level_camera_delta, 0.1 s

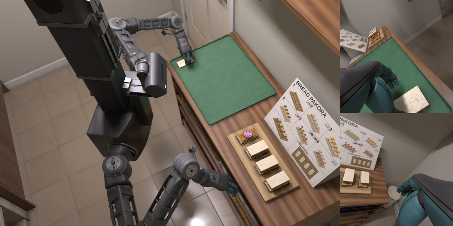R 4 1270 449, 0 100 0, 98 0 -21, 96, tips 15 -12 123, 21 106 124, 4 106 125, -13 107 122. L -137 1551 1348, 1 100 -1, -42 1 91, 59, tips 15 -10 125, 24 -84 125, 6 -84 125, -10 -40 66. Base. Camera 2404, -12 84 53, 99 14 0

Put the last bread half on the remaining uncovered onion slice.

R500500500 L499511504501500500501t500500500i500500499m500500500r500501499
